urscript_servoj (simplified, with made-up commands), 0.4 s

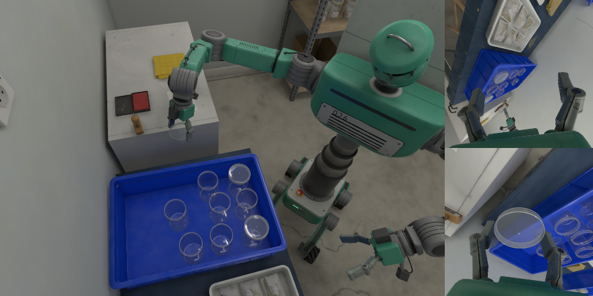R joints 98 74 100 102 -91 -95 31, 495 -506 241, 22 -1 -98, 5 100 1, 80. L joints 151 22 18 121 113 -14 -19, 546 142 270, 58 -60 -55, 80 28 53, 116. Torso joints 233. Base. Camera 896 -27 1044, -45 -33 -83, -61 79 2
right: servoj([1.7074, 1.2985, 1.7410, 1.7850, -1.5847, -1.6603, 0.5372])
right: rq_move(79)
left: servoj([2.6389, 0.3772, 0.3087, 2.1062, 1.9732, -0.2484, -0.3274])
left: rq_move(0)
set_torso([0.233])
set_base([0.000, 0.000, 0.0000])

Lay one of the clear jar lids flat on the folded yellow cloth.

right: servoj([1.7548, 1.5018, 1.7130, 1.8208, -1.6139, -1.7085, 0.6497])
right: rq_move(102)
left: servoj([2.6382, 0.3783, 0.3089, 2.1050, 1.9721, -0.2472, -0.3270])
set_base([0.000, 0.000, 0.0001])
